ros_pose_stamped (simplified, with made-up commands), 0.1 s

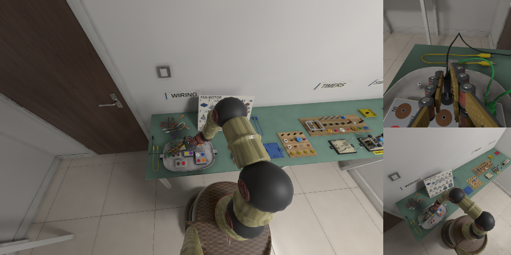R 408 317 80, -21 86 -47, 97 24 1, 11. Base. Camera 49 191 932, 55 -2 -83, -3 -100 0
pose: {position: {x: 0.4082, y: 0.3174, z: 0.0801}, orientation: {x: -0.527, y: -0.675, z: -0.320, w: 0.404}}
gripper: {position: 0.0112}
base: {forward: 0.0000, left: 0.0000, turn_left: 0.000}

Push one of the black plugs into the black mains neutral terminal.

pose: {position: {x: 0.4070, y: 0.3195, z: 0.0743}, orientation: {x: -0.528, y: -0.675, z: -0.320, w: 0.403}}
gripper: {position: 0.0094}
base: {forward: 0.0000, left: 0.0001, turn_left: 0.000}
